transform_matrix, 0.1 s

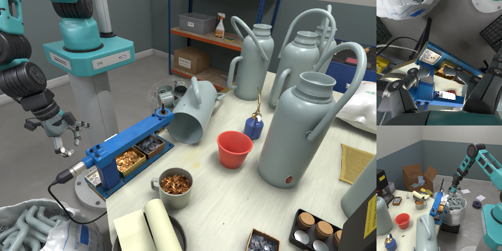R 409 -298 107, 24 18 -95, -63 78 -1, 22, tips 0 -24 108, 19 86 108, 0 13 109, -19 86 108. Camera 955 -477 565, -48 64 -60, 78 62 4
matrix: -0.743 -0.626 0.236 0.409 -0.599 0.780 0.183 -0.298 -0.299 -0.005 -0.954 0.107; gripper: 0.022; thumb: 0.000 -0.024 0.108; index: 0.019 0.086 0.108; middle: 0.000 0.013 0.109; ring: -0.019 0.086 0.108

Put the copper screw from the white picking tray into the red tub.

matrix: -0.742 -0.615 0.265 0.408 -0.581 0.788 0.202 -0.298 -0.333 -0.004 -0.943 0.092; gripper: 0.009; thumb: 0.000 -0.012 0.108; index: 0.019 0.086 0.109; middle: 0.000 0.010 0.109; ring: -0.019 0.086 0.109
